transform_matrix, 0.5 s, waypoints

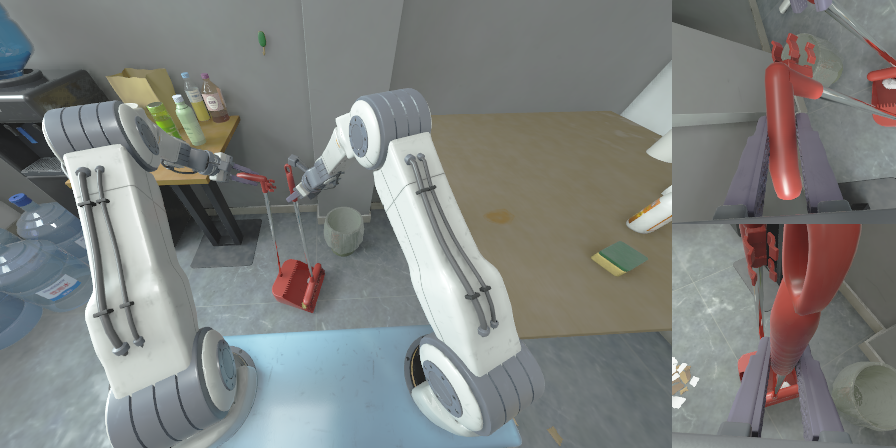R 833 116 748, 41 53 -74, 80 -60 1, 21. L 879 245 795, 45 -55 -70, -75 20 -63, 22. Camera 238 -4 1276, 66 -4 -75, -5 -100 0
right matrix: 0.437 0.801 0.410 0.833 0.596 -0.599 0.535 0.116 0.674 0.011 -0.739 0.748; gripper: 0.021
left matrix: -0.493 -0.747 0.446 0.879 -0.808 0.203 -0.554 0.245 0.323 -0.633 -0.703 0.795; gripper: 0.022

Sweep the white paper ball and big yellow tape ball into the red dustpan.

right matrix: 0.433 0.800 0.414 0.819 0.586 -0.599 0.545 0.066 0.685 0.006 -0.729 0.751; gripper: 0.000
left matrix: -0.503 -0.740 0.447 0.879 -0.806 0.214 -0.552 0.245 0.312 -0.638 -0.704 0.795; gripper: 0.012
